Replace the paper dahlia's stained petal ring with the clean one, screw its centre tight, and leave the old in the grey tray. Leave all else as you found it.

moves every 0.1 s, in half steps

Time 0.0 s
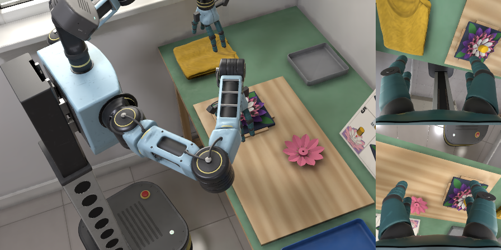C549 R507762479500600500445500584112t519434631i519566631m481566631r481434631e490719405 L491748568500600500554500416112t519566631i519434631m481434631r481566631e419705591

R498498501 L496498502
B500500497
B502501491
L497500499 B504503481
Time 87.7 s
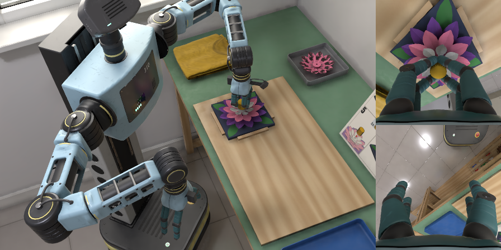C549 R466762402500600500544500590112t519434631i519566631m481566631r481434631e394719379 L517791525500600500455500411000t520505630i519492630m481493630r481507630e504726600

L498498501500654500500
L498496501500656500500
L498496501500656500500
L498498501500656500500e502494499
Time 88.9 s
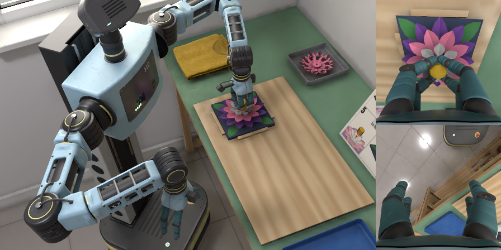C549 R466762402500600500544500590112t519434631i519566631m481566631r481434631e394719379 L517791525500600500468500595000t520505629i519492630m481493630r481507630e504726600

Lt499494497i500512494m500510495r500488494
hold
hold
hold
L496496502
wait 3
L498498501500496500500t499495498i500511495m500509496r500490495
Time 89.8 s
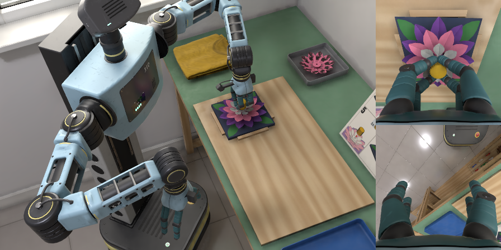C549 R466762402500600500544500590112t519434631i519566631m481566631r481434631e394719379 L517791525500600500469500595000t520505630i519491630m481493630r481507630e504726600

L498498501500494500500t499502500i500503498m500501499r500498498
L498498501500490500500t499510501i500494500m500492501r500507500
L498496501500478500500t499512501i500491501m500489501r500510501
L498496501500440500500t499512501i500490501m500488501r500511501e502496499
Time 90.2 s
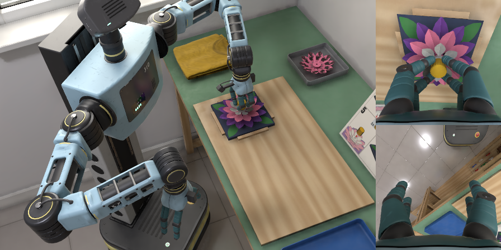C549 R466762402500600500544500590112t519434631i519566631m481566631r481434631e394719379 L517791525500600500461500592014t519515631i519485631m481486631r481514631e504726600

L498498501500398500500i500493501r500508501
L498500501500366500500t500502500i500497500m500498500r500503500
L498500501500352500500t500499500i500500499
L498500501500348500500i500501500r500499500
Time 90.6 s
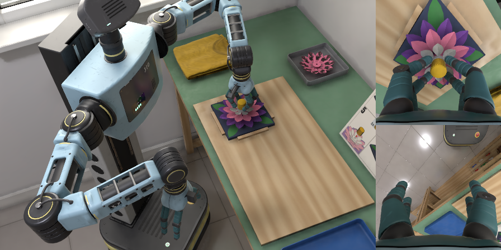C549 R466762402500600500544500590112t519434631i519566631m481566631r481434631e394719379 L517791525500600500409500541021t519519631i519481631m481481631r481519631e504726600

L498500501500348500500e502498499
L498498501499348498500
L498498501499348498500
L498498501500348500500
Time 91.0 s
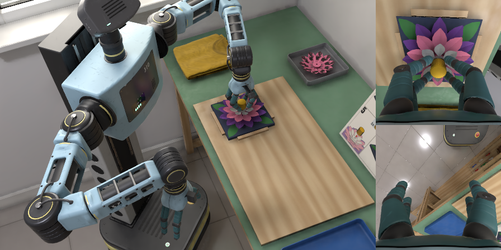C549 R466762402500600500544500590112t519434631i519566631m481566631r481434631e394719379 L517791525500600500410500456020t519518631i519482631m481482631r481518631e504726600

L498500501500348500500
L498500501500348500500
L498500501500348500500e502496499
L498498501500348500500
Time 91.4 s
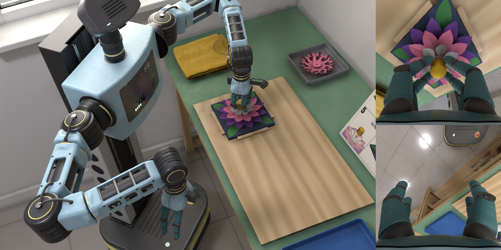C549 R466762402500600500544500590112t519434631i519566631m481566631r481434631e394719379 L517791525500600500476500403020t519518631i519482631m481482631r481518631e504726600

L498498501500346500500
L498498501500346500500
L498500501500346500500
L498500501500348500500
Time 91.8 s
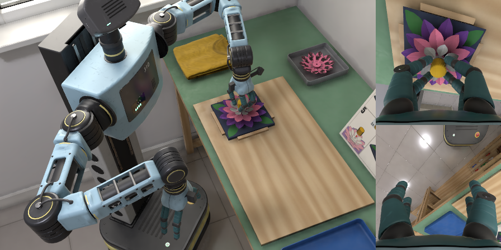C549 R466762402500600500544500590112t519434631i519566631m481566631r481434631e394719379 L517791525500600500560500420020t519518631i519482631m481482631r481518631e504726600

L498500501500348500500
L498498501500348500500e502498499
L498498501500348500500
L498498501500348500500
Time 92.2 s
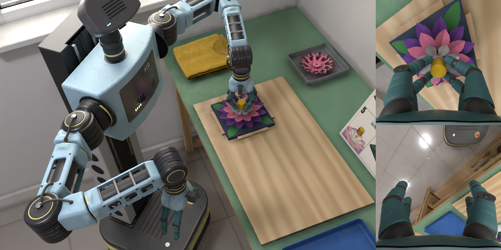C549 R466762402500600500544500590112t519434631i519566631m481566631r481434631e394719379 L517791525500600500600500495020t519518631i519482631m481482631r481518631e504726600

L498500501500348500500
L498500501500348500500
L498500501500348500500
L498500501500346500500e503500497
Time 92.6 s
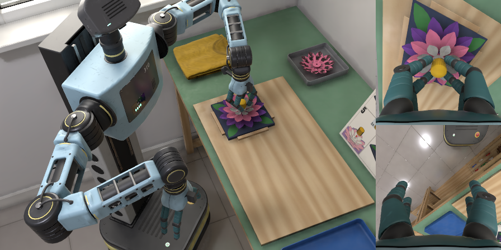C549 R466762402500600500544500590112t519434631i519566631m481566631r481434631e394719379 L517791525501600500568500574020t519518631i519482631m481482631r481518631e504727600

L499500503501354502500
L501498502500396500500
L499498503498444501500
L498500501
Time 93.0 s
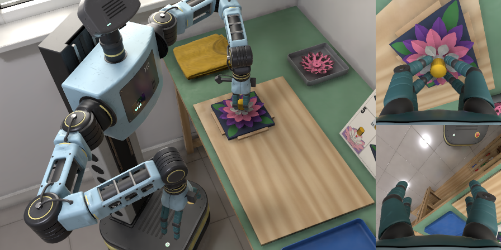C549 R466762402500600500544500590112t519434631i519566631m481566631r481434631e394719379 L517791525500600500518500598020t519518631i519482631m481482631r481518631e504727600

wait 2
L498498501500500500500
hold
Lt500496500i500505500m500504500r500495500
hold
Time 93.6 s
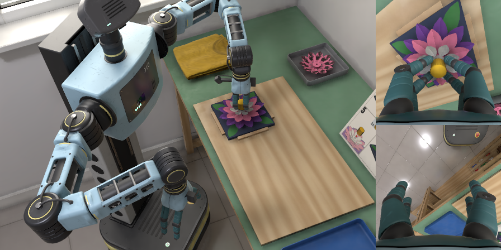C549 R466762402500600500544500590112t519434631i519566631m481566631r481434631e394719379 L517791525500600500517500599016t519516631i519484631m481483631r481516631e504727600

Lt500496500i500505500m500504500r500495500
Lt500496500i500505500m500504500r500495500
Lt500496500i500505500m500504500r500495500
Lt500496500i500505500m500504500r500494500
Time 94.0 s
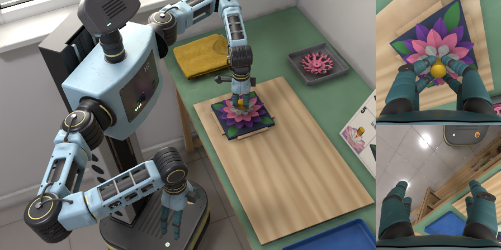C549 R466762402500600500544500590112t519434631i519566631m481566631r481434631e394719379 L517791525500600500517500599006t519511631i519489632m481488631r481511632e504727600

L498500501t500496500i500506499m500505500r500500499
Lt500495500i500506499m500499500r500501499
Lt500495500i500506499
Li500504499m500501499r500498499
Lt500495497i500509496m500510497r500491497
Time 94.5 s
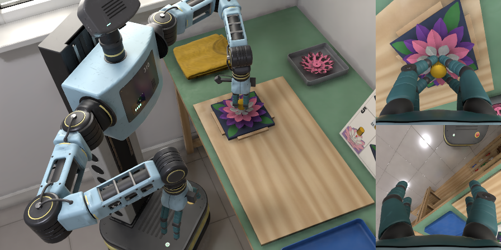C549 R466762402500600500544500590112t519434631i519566631m481566631r481434631e394719379 L517791525500600500517500599000t519508632i519491632m481487631r481512631e504727600

Lt499491495i500515492m500517493r500484493
Lt499489493i500520488m500521490r500480490
Lt499492496i500515493m500514494r500486494
L498498501500526500500
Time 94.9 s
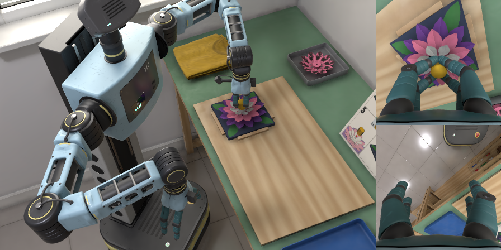C549 R466762402500600500544500590112t519434631i519566631m481566631r481434631e394719379 L517791525500600500517500598000t519506630i519493631m481492630r481509630e504727600

L498498501500574500500
L498498501500618500500
L498498501500644500500i500515493m500513494r500486494e504492498
L498498501500652500500t499491496i500517492m500515493r500484493
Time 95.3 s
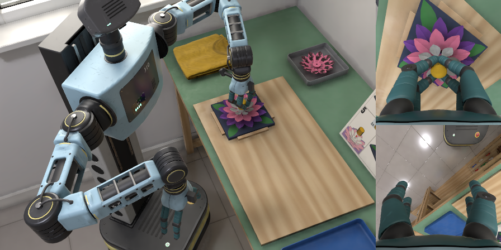C549 R466762402500600500544500590112t519434631i519566631m481566631r481434631e394719379 L517791525500600500573500568000t519506630i519493631m481492630r481510630e504727600

L498498501499654498500t499490495i500518490m500517491r500482491
L498498501499654498500i500519490r500481491
L498498501499654498500m500517491
L498498501502654499500
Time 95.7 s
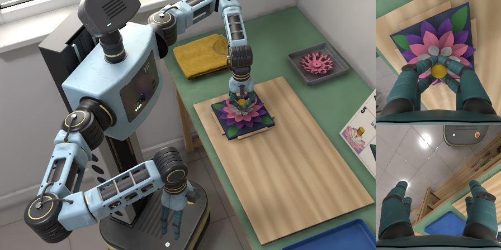C549 R466762402500600500544500590112t519434631i519566631m481566631r481434631e394719379 L517791525500600499599500486000t519506630i519494631m481493630r481509630e504726600

L498498501502656499500
L498498501500656500500
L498498501500656500500e502494499
L498498501500654500500
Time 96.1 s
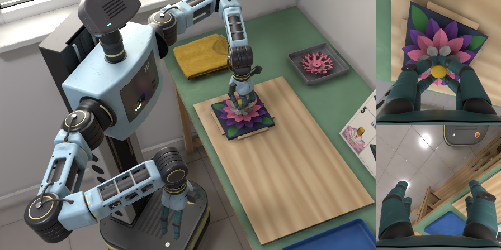C549 R466762402500600500544500590112t519434631i519566631m481566631r481434631e394719379 L517791525500600500551500414000t520506630i519494631m481493630r481509630e504727600

L498498501499654498500
L497498499500654500500
L497498499500654500500
L497498499500654500500
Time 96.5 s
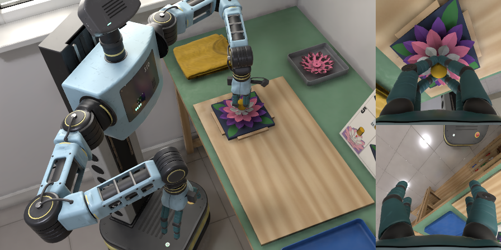C549 R466762402500600500544500590112t519434631i519566631m481566631r481434631e394719379 L517791525500600500466500406000t520506630i519494631m481493630r481509630e504726600

L496498500500656500500
L496498500498656501500e501492502
L496498502500656500500
L496498502500654500500
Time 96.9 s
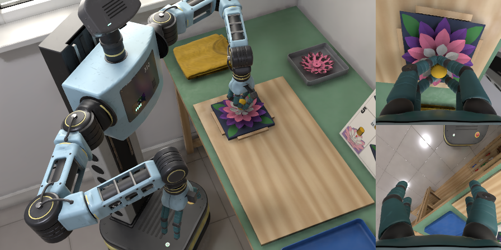C549 R466762402500600500544500590112t519434631i519566631m481566631r481434631e394719379 L517791525500600500405500468000t520503628i519494631m481493630r481509630e504726600

L496498502500654500500
L496500502500654500500
L496500502500654500500
L496498502500654500500
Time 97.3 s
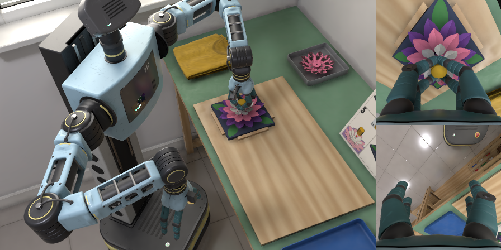C549 R466762402500600500544500590112t519434631i519566631m481566631r481434631e394719379 L517791525501600500415501553000t520502628i519494631m481493630r481509630e504726600

L496498502500656500500e502494499
L496498502501628502500
L497498503500582500500
hold
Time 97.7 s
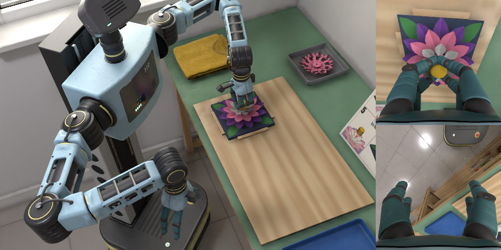C549 R466762402500600500544500590112t519434631i519566631m481566631r481434631e394719379 L517791525500600500466500594000t520502628i519494631m481493630r481509630e504725600

hold
hold
hold
L499498503501496502500m500516492
L499498503501492502500t499499499i500511493m500510495r500488494
